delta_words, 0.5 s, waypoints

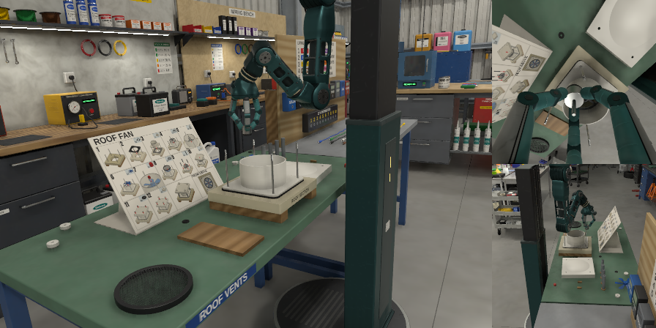R -9 193 1224, 0 100 0, 90 1 -43, 25, tips 0 -20 151, 18 10 151, -19 11 151. Base. Camera 1233, -2 26 97, 100 6 0

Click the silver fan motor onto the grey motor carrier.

R right 40 down 46 near 90 tipnear 1 ccw 21 close 15t500522488i471485480m529484481 B500500500
